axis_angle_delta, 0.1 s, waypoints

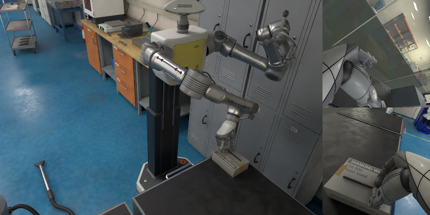R 580 -90 202, 34 0 -94, 0 -100 0, 0, tips 18 40 120, 19 62 121, 7 47 75, -11 44 67. L 601 40 696, 7 -100 -4, -94 -8 32, 104, tips 9 10 133, 25 -112 135, 7 -113 135, -11 -113 131. Camera 1145 -860 1042, -70 46 -55, 55 84 1

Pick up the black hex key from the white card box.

right position: 0.0 0.1 -0.1; gripper: 0.7; thumb: -0.1 -0.6 0.3; index: -0.1 0.5 0.3; middle: 0.0 0.0 0.5; ring: 0.0 0.0 0.4
left position: 0.0 0.0 0.0; rotation: 0.95 -0.31 0.04 0.1
